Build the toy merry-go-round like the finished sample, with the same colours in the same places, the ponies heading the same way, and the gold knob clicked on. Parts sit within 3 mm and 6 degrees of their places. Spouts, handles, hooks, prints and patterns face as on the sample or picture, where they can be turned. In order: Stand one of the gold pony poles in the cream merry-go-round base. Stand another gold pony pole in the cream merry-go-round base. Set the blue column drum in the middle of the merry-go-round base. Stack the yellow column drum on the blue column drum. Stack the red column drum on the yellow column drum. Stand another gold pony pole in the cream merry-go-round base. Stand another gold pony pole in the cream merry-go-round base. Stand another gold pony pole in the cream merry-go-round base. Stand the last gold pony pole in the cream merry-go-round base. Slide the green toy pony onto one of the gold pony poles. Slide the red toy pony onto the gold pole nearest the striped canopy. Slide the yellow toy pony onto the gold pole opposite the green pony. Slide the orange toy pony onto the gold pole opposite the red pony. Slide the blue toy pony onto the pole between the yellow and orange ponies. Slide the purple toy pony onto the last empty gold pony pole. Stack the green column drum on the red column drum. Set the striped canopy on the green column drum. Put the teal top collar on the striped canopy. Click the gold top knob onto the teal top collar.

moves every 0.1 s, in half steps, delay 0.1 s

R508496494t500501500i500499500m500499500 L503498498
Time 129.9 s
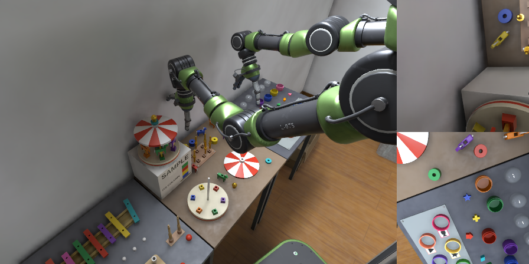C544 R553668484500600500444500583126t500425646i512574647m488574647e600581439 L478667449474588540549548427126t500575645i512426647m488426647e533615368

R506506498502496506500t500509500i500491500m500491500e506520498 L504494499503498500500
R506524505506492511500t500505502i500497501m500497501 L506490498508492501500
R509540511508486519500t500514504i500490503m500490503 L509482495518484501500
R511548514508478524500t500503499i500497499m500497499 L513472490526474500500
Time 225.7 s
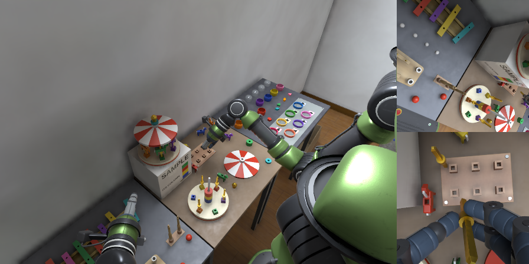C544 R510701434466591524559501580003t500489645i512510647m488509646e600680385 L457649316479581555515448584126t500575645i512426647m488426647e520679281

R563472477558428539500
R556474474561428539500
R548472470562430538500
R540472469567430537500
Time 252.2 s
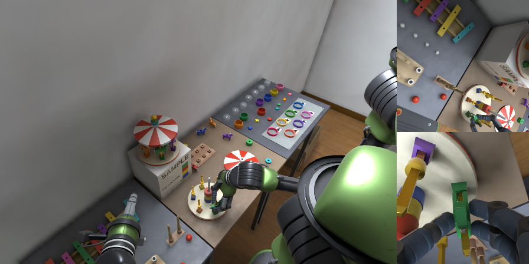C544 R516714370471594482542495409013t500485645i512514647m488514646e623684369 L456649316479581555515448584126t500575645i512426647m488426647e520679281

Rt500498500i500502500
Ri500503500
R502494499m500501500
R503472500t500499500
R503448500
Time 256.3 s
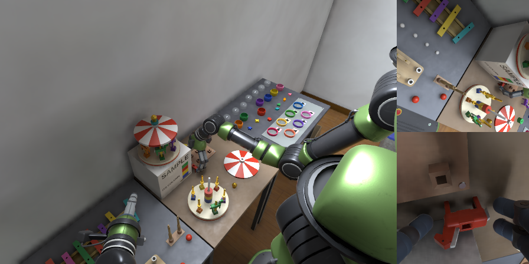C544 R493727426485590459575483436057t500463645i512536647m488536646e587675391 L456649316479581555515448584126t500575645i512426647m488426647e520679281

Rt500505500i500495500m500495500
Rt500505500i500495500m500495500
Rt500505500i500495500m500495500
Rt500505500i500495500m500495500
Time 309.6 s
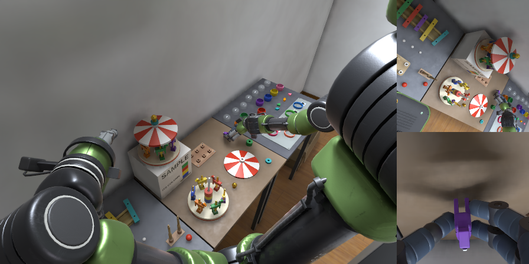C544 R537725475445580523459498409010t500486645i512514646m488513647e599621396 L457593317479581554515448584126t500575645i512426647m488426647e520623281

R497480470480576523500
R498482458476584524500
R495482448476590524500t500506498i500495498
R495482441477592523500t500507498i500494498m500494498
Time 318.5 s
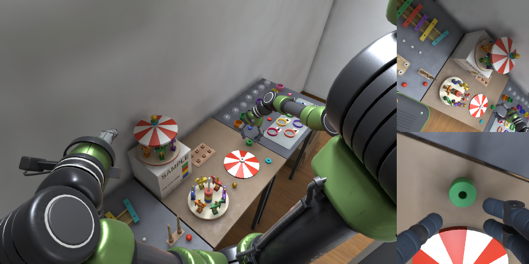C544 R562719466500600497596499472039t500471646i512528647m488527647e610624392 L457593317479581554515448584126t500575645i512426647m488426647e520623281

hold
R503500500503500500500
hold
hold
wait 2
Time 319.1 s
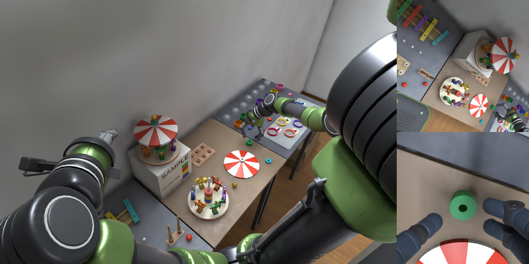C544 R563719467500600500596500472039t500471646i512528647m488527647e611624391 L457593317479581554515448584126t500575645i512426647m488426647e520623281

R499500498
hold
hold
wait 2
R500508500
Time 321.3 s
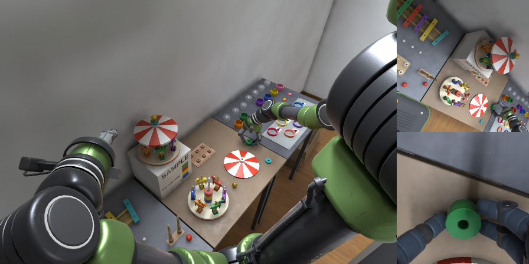C544 R562729467500600500596500472027t500477646i512521647m488521647e608622398 L457593317479581554515448584126t500575645i512426647m488426647e520623281

Rt500500499i500497500m500499500
Rt500506498i500496498m500495498
Rt500511496i500493497m500492497
Rt500515495i500490496m500489496
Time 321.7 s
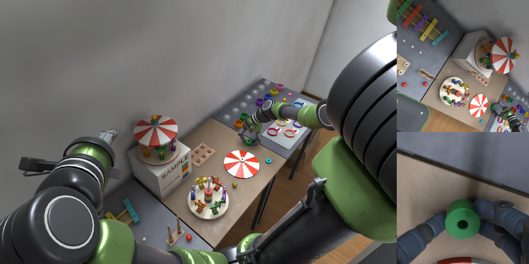C544 R562728467500600500596500472025t500477645i512519647m488519647e608622398 L457593317479581554515448584126t500575645i512426647m488426647e520623281

hold
Rm500489496
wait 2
R502492499
R500486497500498500500
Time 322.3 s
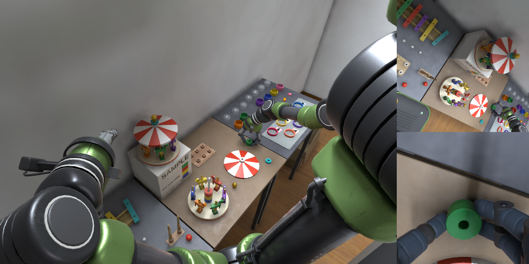C544 R562729467500600500596500472023t500479645i512518647m488519647e608622398 L457593317479581554515448584126t500575645i512426647m488426647e520623281

R494476489496494498500
R483468475492488496500
R465458449489484493500
R448450424485480491500
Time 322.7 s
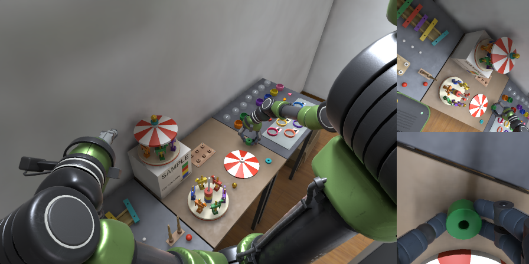C544 R560725465501600498597499475023t500479645i512518647m488519647e608623395 L457593317479581554515448584126t500575645i512426647m488426647e520623281

R433444400485480491500
R423440385488480491500
R420440377489482493500
R419440373491484495500
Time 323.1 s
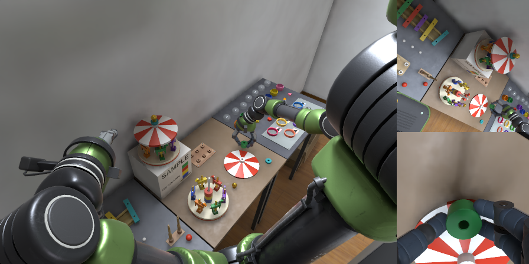C544 R551718452506599492599493485023t500479645i512518647m488519647e608625388 L456593317479581554515448584126t500575645i512426647m488426647e520623281

R419438373492486496500
R422436373495486496500
R422436373496486498500
R424434372497488500500
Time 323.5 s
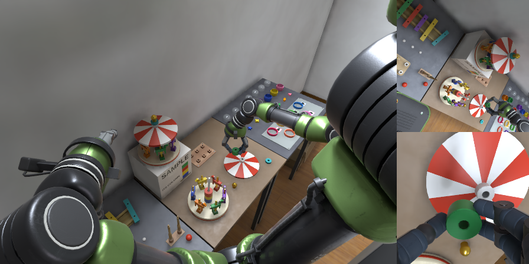C544 R538708432510599489599489494023t500479645i512518647m488519647e610626379 L456593316479581554515448584126t500575645i512426647m488426647e520623281

R425432374500488503500
R426430372501488504500
R429430373504488505500
R429428373504490505500
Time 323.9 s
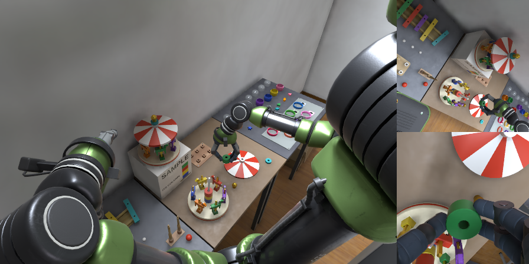C544 R526698413511599490599489501023t500479645i512518647m488519647e611627375 L456593316479581554515448584126t500575645i512426647m488426647e520623281

R433432377506490508500
R438438384507490509500
R450454402510492513500
R464472424510492513500
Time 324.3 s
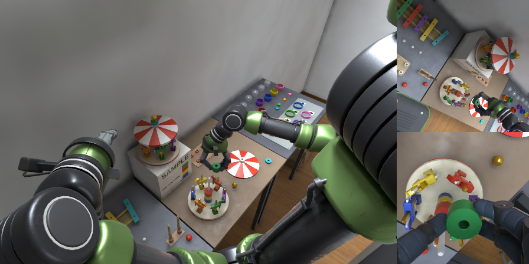C544 R515687393508600494600492506023t500479645i512518647m488519647e610627372 L456593316479581554515448584126t500575645i512426647m488426647e520623281

R479488453
hold
hold
R502498499501500502500
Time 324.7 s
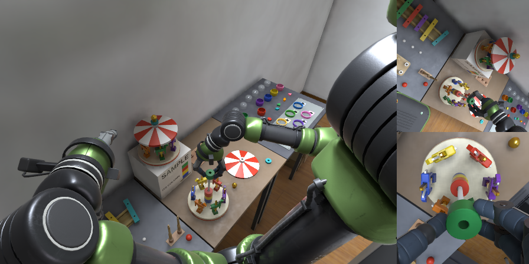C544 R509684384503600499600497509023t500479645i512518647m488519647e610627371 L456593316479581555515448584126t500575645i512426647m488426647e520623281

hold
hold
hold
hold
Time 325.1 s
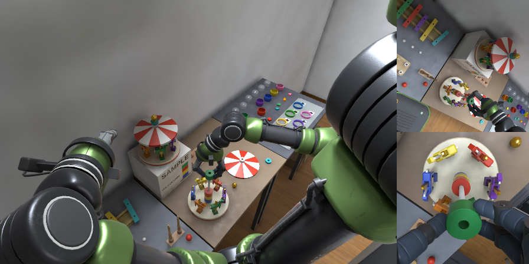C544 R509684383503600499600498509023t500479645i512518647m488519647e611627371 L456593316479581555515448584126t500575645i512426647m488426647e520623281

hold
R504500502
hold
R504500502
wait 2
R503504500
R503512500
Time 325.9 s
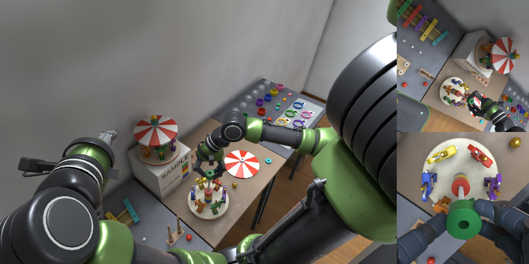C544 R509684384503600499600497509023t500479645i512518647m488519647e611627371 L456593316479581555515448584126t500575645i512426647m488426647e520623281

R503516500
R501520502
R501530502
R503542500
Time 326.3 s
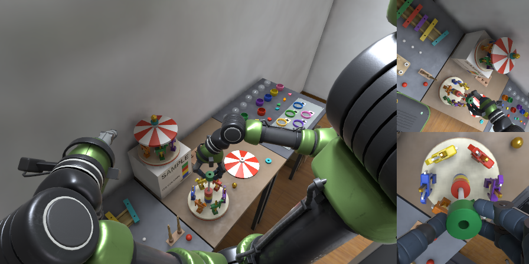C544 R509687384503600499600497509023t500479645i512518647m488519647e611627371 L456593316479581555515448584126t500575645i512426647m488426647e520623281

R503552500
R503558500
R503562500
R503562500
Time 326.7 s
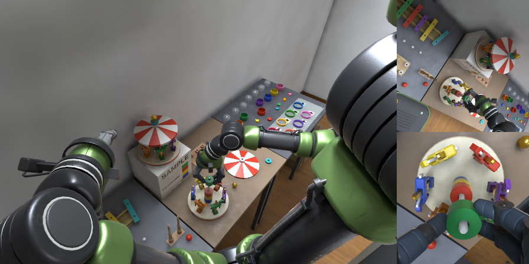C544 R509695384503600499600497509023t500479645i512518647m488519647e610627371 L456593316479581555515448584126t500575645i512426647m488426647e520623281

R503558500
R503552500
R504540499
R504530499
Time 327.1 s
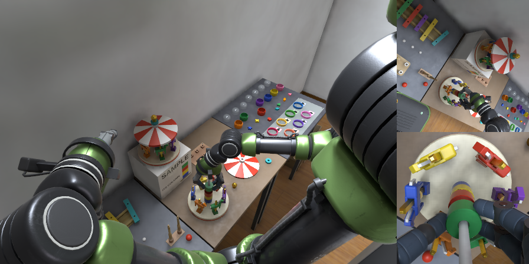C544 R509704384503600499600497509023t500479645i512518647m488519647e608627371 L456593316479581555515448584126t500575645i512426647m488426647e520623281

hold
hold
R503502500
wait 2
Rt500509497i500492497m500491497
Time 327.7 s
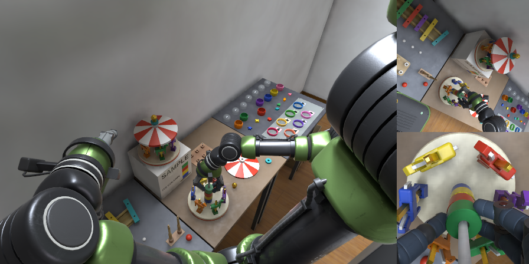C544 R509707384503600499600498509024t500478645i512519647m488520647e607627371 L456593316479581555515448584126t500575645i512426647m488426647e520623281

Rt500503499i500497499m500497499
Rt500499500i500501500m500501500
Rt500498500i500502500m500502500
Rt500497500i500503500m500503500
Rt500496500i500504500m500504500
Rt500494500i500507500m500507500
Rt500496500m500505500
Rt500499500i500504500
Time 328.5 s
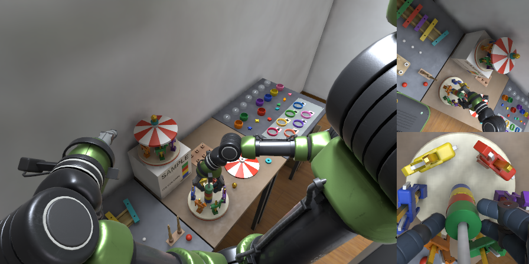C544 R509707384503600499600497509033t500474645i512523647m488524647e607627371 L456593316479581555515448584126t500575645i512426647m488426647e520623281

hold
R503494500
R503478500
R504458502
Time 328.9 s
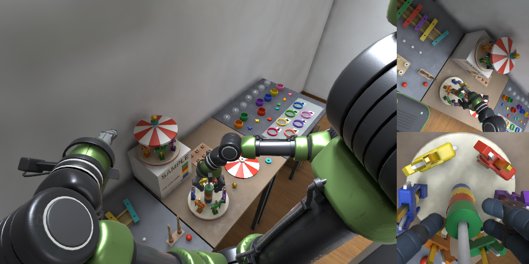C544 R509707384503600499600498509038t500472645i512527647m488527647e607627371 L456593316479581555515448584126t500575645i512426647m488426647e520623281

R511450511500504500500
R522454526500508500500
R543472553500514500500
R563490578501516502500
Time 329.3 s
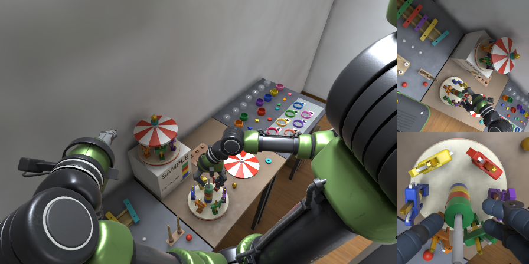C544 R511700386502600499600498507037t500473645i512527647m488527647e610627371 L456593316479581555515448584126t500575645i512426647m488426647e520623281

R580508600501518502500
R590518613501516502500t500503500i500496500m500496499
R596526618501516502500i500497500m500497499
R598532619501516502500i500497500m500497500
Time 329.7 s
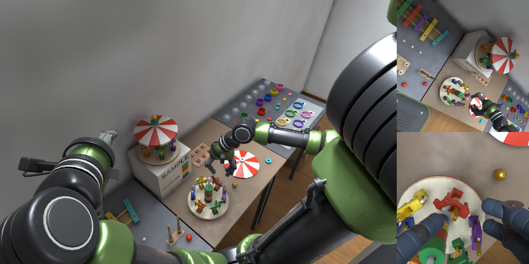C544 R523701401501600499600498498035t500474645i512526647m488526647e617628370 L456593316479581555515448584126t500575645i512426647m488426647e520623281

R598536619501518502500t500503499i500497499m500497499
R596542618503518500500t500508498i500494499m500493499
R591544611503518500500t500502500i500498500m500499500
R582546603503518500500t500498501i500501501m500501501
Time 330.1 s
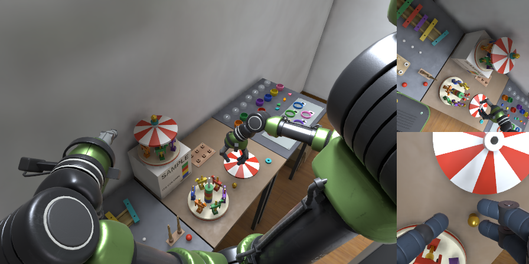C544 R538707420500600499599499488025t500479644i512521646m488521646e621628368 L456593316479581555515448584126t500575645i512426647m488426647e520623281

R567546583501516502500
R548540559501514502500
R530528532503510500500i500501500
hold
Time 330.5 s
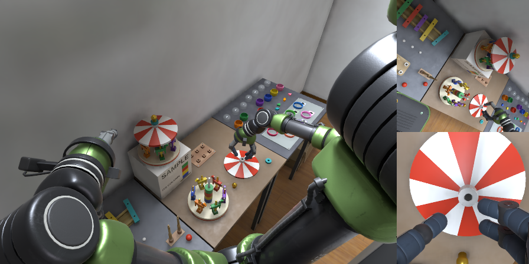C544 R548714433500600499598500480030t500476645i512523647m488523647e620628370 L456593317479581554515448584126t500575645i512426647m488426647e520623281

R506506505
hold
hold
hold
hold
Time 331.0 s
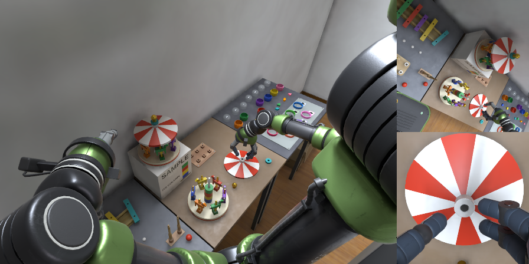C544 R549715434500600500598500478030t500476645i512523647m488523647e620628370 L456593317479581554515448584126t500575645i512426647m488426647e520623281

hold
R502498499
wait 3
R500512500498500501500
R500526500
R500534500
R502534499
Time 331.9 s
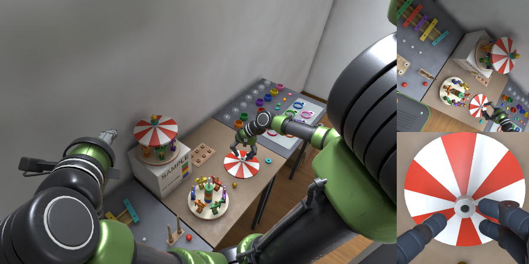C544 R548717434500600500598500478030t500476645i512523647m488523647e619628371 L456593316479581555515448584126t500575645i512426647m488426647e520623281

R502530499
R502524499
R503516500
R503508500
